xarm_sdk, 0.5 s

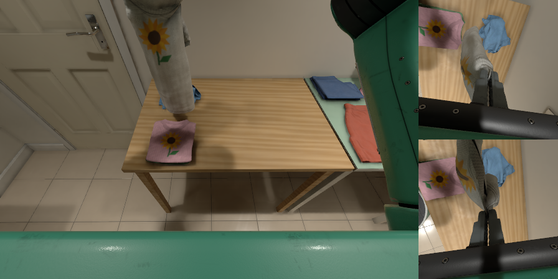R 651 81 483, 30 10 -95, 95 -1 30, 4. L 652 204 483, 31 -9 -95, 95 2 31, 4. Base. Head 0 53. Camera 131 1 592, 60 0 -80, 0 -100 0
right.set_servo_cartesian([651.1, 81.5, 483.4, 162.4, -5.9, 91.1])
right.set_gripper_position(28)
left.set_servo_cartesian([652.5, 203.7, 483.1, 161.7, 5.2, 89.5])
left.set_gripper_position(32)
base.move(0.0, 0.0, 0.0)
head.move(-0.1, 52.8)

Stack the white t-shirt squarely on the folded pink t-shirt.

right.set_servo_cartesian([607.9, 91.2, 463.1, 162.4, -5.9, 91.2])
right.set_gripper_position(16)
left.set_servo_cartesian([610.8, 213.3, 463.0, 162.2, 5.3, 90.0])
left.set_gripper_position(19)
base.move(0.0, 0.1, 0.0)
head.move(-0.2, 52.8)
